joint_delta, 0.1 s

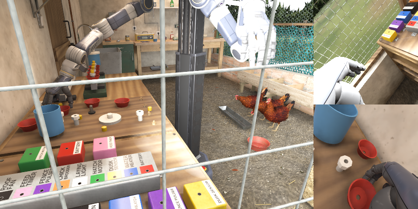R joints 3 64 -85 31 45 -39 43, 698 -58 888, 0 0 -100, 100 6 0, 66, tips 15 5 125, 24 87 126, 6 86 125, -10 40 66, -21 39 59. L joints 100 45 -48 109 38 -97 10, 322 552 1110, 0 0 -100, -77 -64 0, 96, tips 15 12 123, 21 -106 124, 4 -106 125, -13 -107 122, -28 -104 102. Torso joints 704. Base. Camera 953 811 1221, -64 -67 -38, -72 69 -2

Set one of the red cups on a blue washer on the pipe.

R501500500502500499500483t500509500i499494500m500494499r500500497l501500497 B500500500
